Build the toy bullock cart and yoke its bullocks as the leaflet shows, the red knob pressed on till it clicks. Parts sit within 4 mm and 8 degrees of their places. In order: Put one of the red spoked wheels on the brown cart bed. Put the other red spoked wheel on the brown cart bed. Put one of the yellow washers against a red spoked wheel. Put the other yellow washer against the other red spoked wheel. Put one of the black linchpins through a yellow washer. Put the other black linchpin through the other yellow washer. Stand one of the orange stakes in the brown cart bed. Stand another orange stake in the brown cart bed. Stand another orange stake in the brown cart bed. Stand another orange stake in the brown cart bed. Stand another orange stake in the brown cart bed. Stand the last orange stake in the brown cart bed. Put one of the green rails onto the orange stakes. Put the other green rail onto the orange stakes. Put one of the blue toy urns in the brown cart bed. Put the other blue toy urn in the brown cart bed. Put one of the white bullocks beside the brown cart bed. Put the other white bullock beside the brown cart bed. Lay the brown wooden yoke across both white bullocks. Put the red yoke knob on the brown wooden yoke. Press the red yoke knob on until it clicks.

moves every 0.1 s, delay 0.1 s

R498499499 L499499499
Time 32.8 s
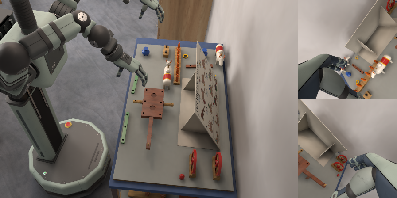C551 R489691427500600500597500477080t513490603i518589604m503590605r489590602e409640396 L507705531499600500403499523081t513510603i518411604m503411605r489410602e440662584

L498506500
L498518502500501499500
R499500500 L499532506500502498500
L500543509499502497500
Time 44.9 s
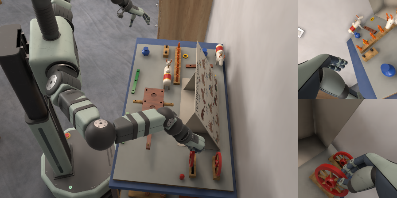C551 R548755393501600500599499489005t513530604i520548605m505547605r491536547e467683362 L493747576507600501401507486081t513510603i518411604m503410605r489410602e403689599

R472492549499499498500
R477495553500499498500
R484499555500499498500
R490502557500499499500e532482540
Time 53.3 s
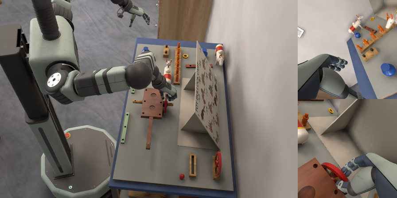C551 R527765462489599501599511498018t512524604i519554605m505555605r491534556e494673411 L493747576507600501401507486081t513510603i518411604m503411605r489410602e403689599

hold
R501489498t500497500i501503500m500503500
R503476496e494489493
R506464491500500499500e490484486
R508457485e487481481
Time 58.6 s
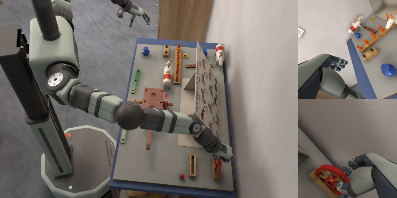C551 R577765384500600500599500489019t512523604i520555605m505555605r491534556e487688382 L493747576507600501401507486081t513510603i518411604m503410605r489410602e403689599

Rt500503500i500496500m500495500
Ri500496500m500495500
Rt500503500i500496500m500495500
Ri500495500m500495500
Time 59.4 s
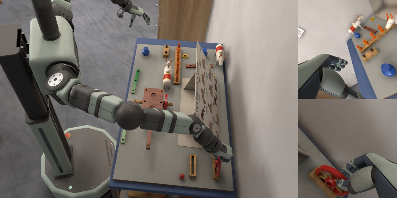C551 R577764384500600500599500489008t512525604i520546606m505547606r491534556e487688382 L493747576507600501401507486081t513510603i518411604m503410605r489410602e403689599

Rt501510497i499498498m500495498r500500498
Rt501514496i499497498m499493498
Ri499496498r500500497
Rt501511497
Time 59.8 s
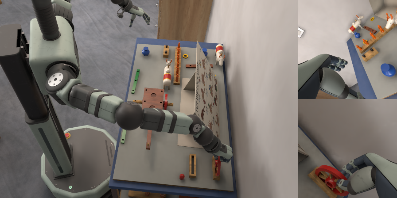C551 R577764384500600500599500489005t512527604i520546605m505546605r491534553e487688382 L493747576507600501401507486081t513510603i518411604m503410605r489410602e403689599

Rr500500498
Rm500494497r500500498
hold
R498498499r500500498
R498494499
R499489500r500501498
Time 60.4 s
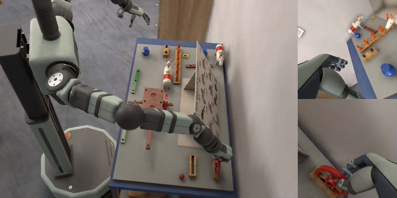C551 R577764383500600500599500488005t512527604i520546605m505545605r491534550e487688382 L493747576507600501401507486081t513510603i518411604m503410605r489410602e403689599

R499485501
R498482501500499500500
R491481500500498500500r500501498
R482479501500497500500e484489483
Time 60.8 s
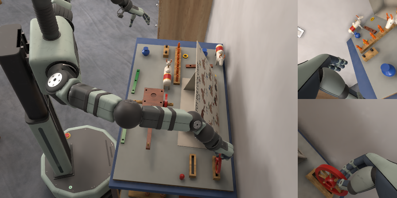C551 R576757384500600500599500490005t512527604i520546605m505545605r491535548e485684380 L493747576507600501401507486081t513510603i518411604m503410605r489410602e403689599

R467477502500495500500
R456475506500493501500
R450475513500493501500
R450476520500494501500
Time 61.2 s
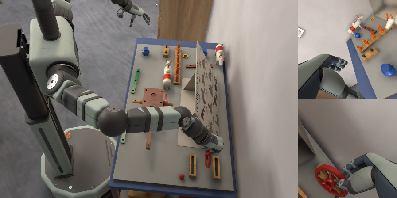C551 R560748387500600500600500498005t513527604i520546605m505545605r491536547e472679368 L493747576507600501401508486081t513510603i518411604m503410605r489410602e403689599

R451477524500496501500
R453478527500496501500
R455480531500495501500t500511497m500493497
R457482536500494501500
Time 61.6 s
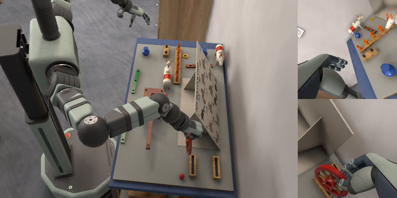C551 R541739399500600500600500505005t512527604i520546605m505545605r491536547e461678360 L493747576507600501401507486081t513510603i518411604m503410605r489410602e403689599

R461486542499492501500
R467491547499489502500e506486509
R474496551500487502500
R478499554500485502500
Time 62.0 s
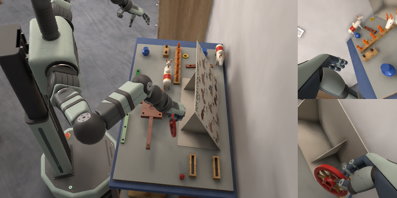C551 R528735418499600499598502520005t512527604i520546605m506545605r491536547e462673363 L493747576507600501401507486081t513510603i518411604m503410605r489410602e403689599

R481501555500485502500i500497499
R482501556500484501500
R482502556500484501500
R481501555500484501500
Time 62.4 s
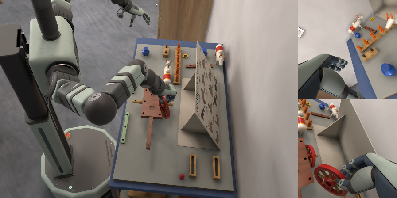C551 R521736441497600497591503541005t512527604i520546605m506545605r491536547e470663375 L493747576507600501401507486081t513510603i518411604m503410605r489410602e403689599

R482501555500485501500
R482501555500485501500e521490539
R482501555500485502500
R483502554500484502500t499511497m498492496
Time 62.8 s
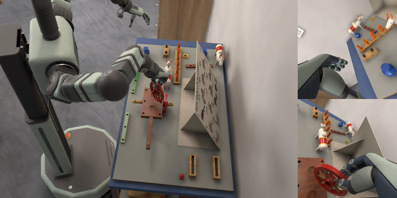C551 R514736465496600496580506560005t512527604i520546605m506545605r491536547e479658392 L493747576507600501401507486081t513510603i518411604m503410605r489410602e403689599

R484501552501485501500
R484501548501486501500
R486500539500489500500
R490500528500492500500
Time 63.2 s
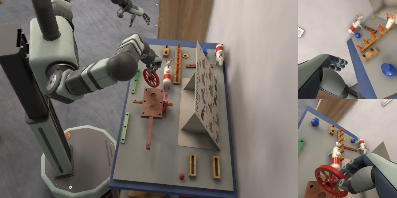C551 R509737485496600495567507574005t512527604i520546605m504545605r491536547e484656408 L493747576507600501401507486081t513510603i518411604m503410605r489410602e403689599

R494500515
R498500503501498500500
hold
hold
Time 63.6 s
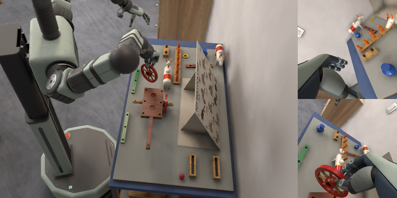C551 R507737489496600495563507577005t512527604i520546605m504545605r491536547e484656411 L493747576507600501401507486081t513510603i518411604m503410605r489410602e403689599

hold
hold
hold
hold
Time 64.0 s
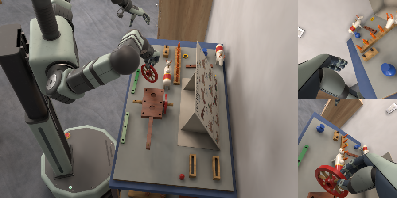C551 R507737489496600495563507577005t512527604i520546605m504545605r491536547e484656411 L493747576507600501401507486081t513510603i518411604m503410605r489410602e403689599

hold
B500501498
B499505491
B498511481
B497517470
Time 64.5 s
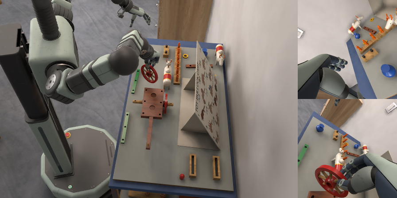C551 R507737488496600495565506575005t512527604i520546605m504545605r491536547e482656411 L495747575507600501401507489081t513510603i518411604m503410605r489410602e406689601

B497522460
B497528450
B496533442
B496537435
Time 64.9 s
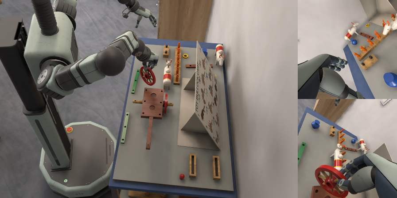C551 R505737483495600496575506566005t512527604i520546605m504545605r491536547e470656410 L505747572507600500400507502081t513510603i518411604m503410605r489410602e420689609

B496540429
B496542423
B495545419
B495546417
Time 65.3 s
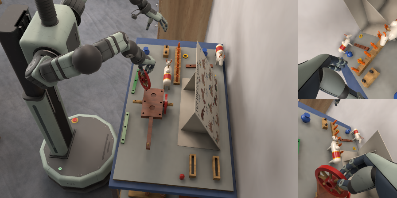C551 R501737477494600497587506548005t512527604i520546605m504545605r491536547e450656413 L520747563507600498403507524081t513510603i518411604m503410605r489410602e445689617

B496547415
B496547416
B496547418
R499500499 B496545420
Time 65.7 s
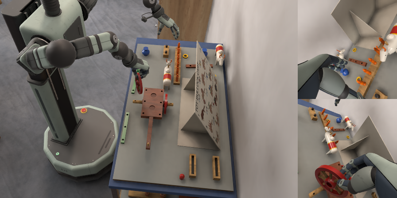C551 R494737471494600498596506526005t512527604i520546605m504545605r491536547e430656421 L534747550507600497412507546081t513510603i518411604m503410605r489410602e474689621

B496542424
B496539430
B496535437
B496530445
